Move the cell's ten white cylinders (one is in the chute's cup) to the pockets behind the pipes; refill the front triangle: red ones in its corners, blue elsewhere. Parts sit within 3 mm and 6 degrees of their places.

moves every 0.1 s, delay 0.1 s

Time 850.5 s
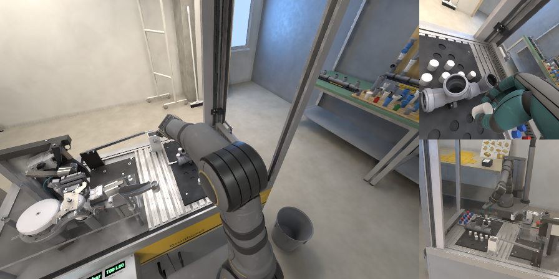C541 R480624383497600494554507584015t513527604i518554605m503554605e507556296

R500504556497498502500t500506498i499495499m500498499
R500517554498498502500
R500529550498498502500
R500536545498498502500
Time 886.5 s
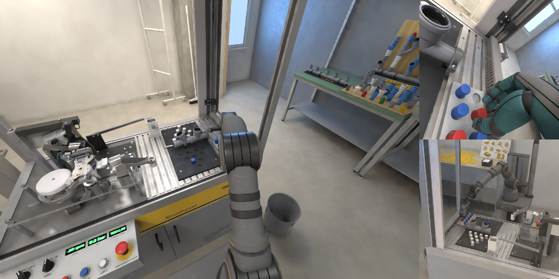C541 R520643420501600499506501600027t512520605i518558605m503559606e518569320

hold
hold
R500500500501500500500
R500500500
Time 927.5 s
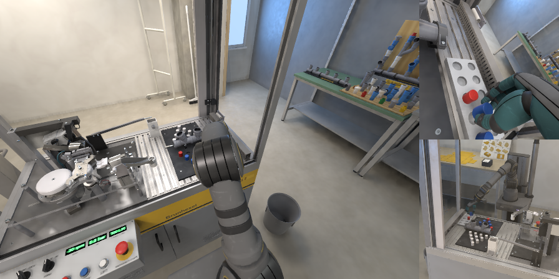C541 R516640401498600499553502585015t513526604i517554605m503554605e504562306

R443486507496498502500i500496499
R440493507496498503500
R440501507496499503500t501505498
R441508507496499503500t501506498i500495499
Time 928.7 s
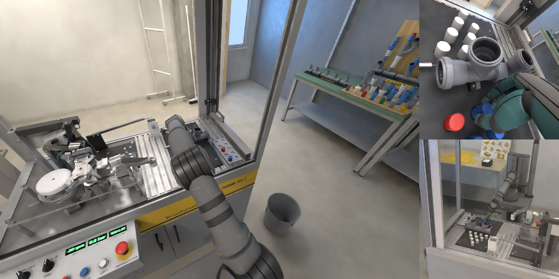C541 R472648406492599486549516586015t513526604i518553605m504553605e490578317

hold
hold
R501502500500500498500
R500503500499500496500
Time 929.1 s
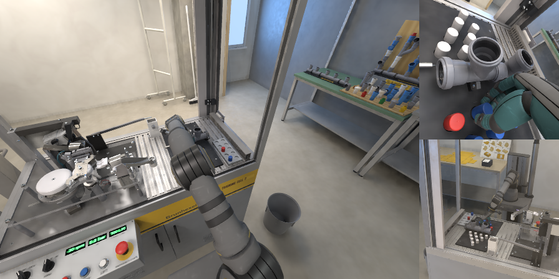C541 R472648406493599486549515586015t513526604i518553605m504553605e490578317

R500504500
R500503501
R502502502
R502501503
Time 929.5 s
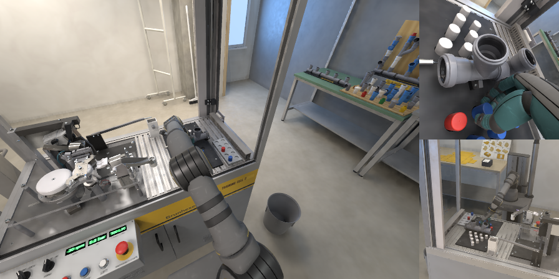C541 R472650406496599485550515586015t513526604i518553605m504553605e489580317

R502501502
R501502500501499499500
R500502498506499496500
R498502497511500494500t501504499i500498499
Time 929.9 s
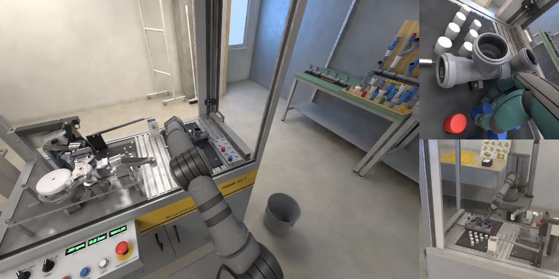C541 R472651406498599488549512586015t513525604i518553605m504553605e488580317

R498501496511500494500t500501500i500499500m500499500
R499501497508500496500t500499500i500501500m500501500
R500500499i500501500m500502500
Rt500498500i500502500m500503500
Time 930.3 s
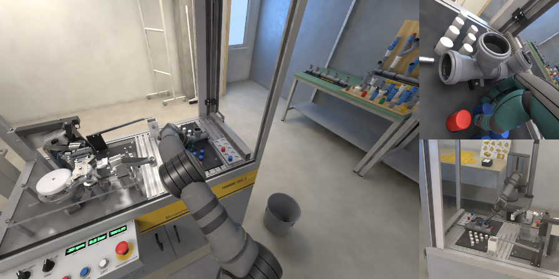C541 R472651406503600499550499587018t513524605i518554605m504554605e484578312

Rt500497500i500503500m500503500
Rt500496500i500504500m500504500
hold
R500498500
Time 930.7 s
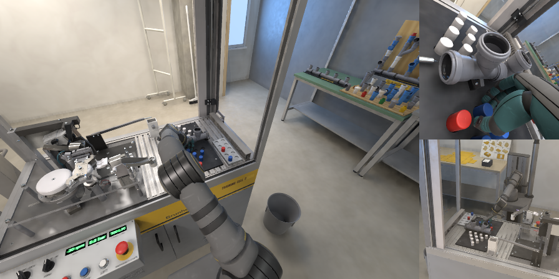C541 R472651406504600499550499587026t513520605i518558605m504558605e484579312

R500491500
R503484499i499500500
R517479496
R534479492
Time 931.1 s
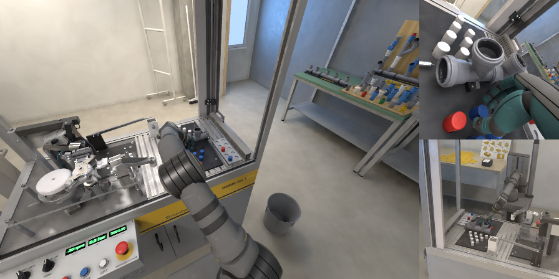C541 R475645405503600499550499587026t513520605i518558605m504559605e486576310

R547482489500500501500
R553488487
R555493487500500501500
R555496487
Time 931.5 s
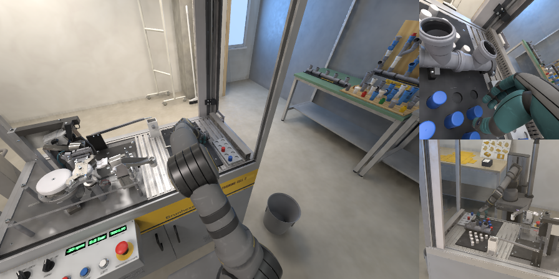C541 R492641401502600500549499587026t513520605i517558605m504559605e494566305

R556497487500501501500
R556499486500500501500
R555501486500500501500
R551504487500500501500
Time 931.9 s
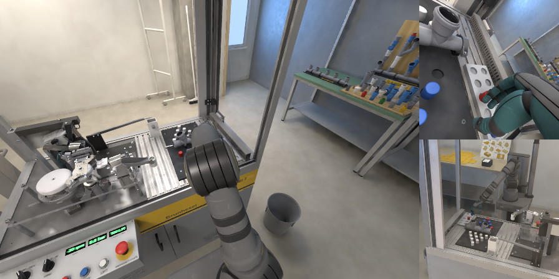C541 R512641395501600500549500587026t513520605i517558605m504559605e503559301

R540507491
R527510494
R514508497
hold
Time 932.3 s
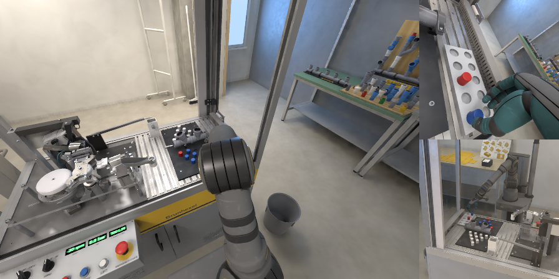C541 R524644393500600500550500587026t513520605i517558605m504559605e507558301

hold
hold
R500507501
R500514501
R500516500
